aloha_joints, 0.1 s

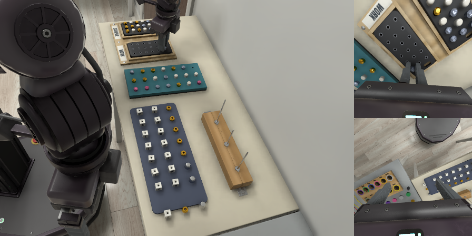R joints -20 126 25 119 -72 29 138, 404 -326 258, 0 0 -100, 0 100 0, 110. L joints 98 54 -123 100 -63 0 111, 460 296 37, 0 0 -100, 40 92 0, 11. Torso joints 734. Base. Camera 496 -490 693, 5 60 -80, 99 8 12
[1.712, 0.946, -2.147, 1.738, -1.099, 0.005, 1.933, 0.10, -0.350, 2.193, 0.431, 2.085, -1.265, 0.501, 2.408, 1.00, 0.734, 0.000, 0.000, 0.000]

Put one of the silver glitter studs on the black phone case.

[1.710, 0.944, -2.146, 1.735, -1.098, 0.008, 1.931, 0.00, -0.351, 2.196, 0.433, 2.082, -1.265, 0.503, 2.408, 1.00, 0.733, 0.000, 0.000, -0.001]
